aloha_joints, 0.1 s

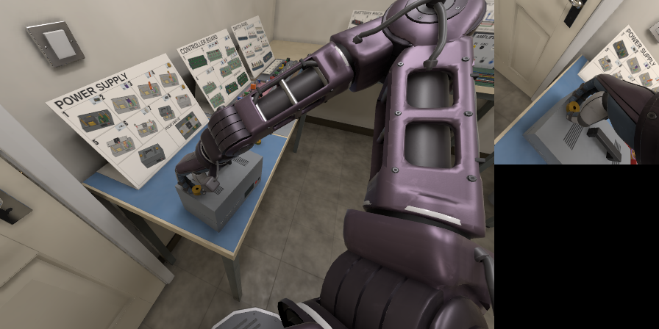R joints 136 45 -136 136 71 -36 59, 406 -78 130, -1 0 -100, 78 63 -1, 17, tips 12 25 104, 20 53 105, 5 55 105, -8 34 48, -18 35 43. Torso joints 599. Base. Head -31 46. Camera 120 -44 482, 60 -36 -72, -51 -86 0
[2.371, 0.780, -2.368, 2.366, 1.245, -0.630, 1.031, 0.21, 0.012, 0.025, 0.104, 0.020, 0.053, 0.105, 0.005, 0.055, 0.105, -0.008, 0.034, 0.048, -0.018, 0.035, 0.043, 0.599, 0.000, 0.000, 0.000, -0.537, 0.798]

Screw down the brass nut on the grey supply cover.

[2.248, 0.715, -2.171, 2.439, 1.107, -1.063, 1.647, 0.02, 0.015, 0.040, 0.100, 0.019, 0.046, 0.103, 0.005, 0.047, 0.102, -0.009, 0.035, 0.047, -0.018, 0.035, 0.043, 0.600, 0.000, 0.000, 0.000, -0.537, 0.798]
